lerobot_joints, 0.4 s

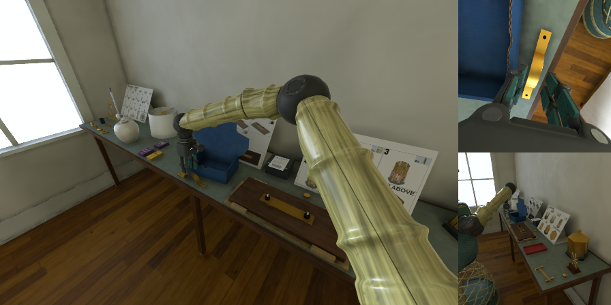R joints 116 1 52 73 -51 -67 0, 836 144 840, 0 0 -100, -81 58 0, 37. Torso joints 478. Camera 140 -6 1349, 85 -5 -52, -6 -100 0
{"j1.pos": 116.4, "j2.pos": 1.2, "j3.pos": 51.9, "j4.pos": 72.7, "j5.pos": -50.7, "j6.pos": -66.9, "j7.pos": -0.4, "grip.pos": 33, "t1.pos": 478.0}

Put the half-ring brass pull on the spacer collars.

{"j1.pos": 115.5, "j2.pos": 0.9, "j3.pos": 51.1, "j4.pos": 72.7, "j5.pos": -51.0, "j6.pos": -65.7, "j7.pos": -0.4, "grip.pos": 33, "t1.pos": 478.0}
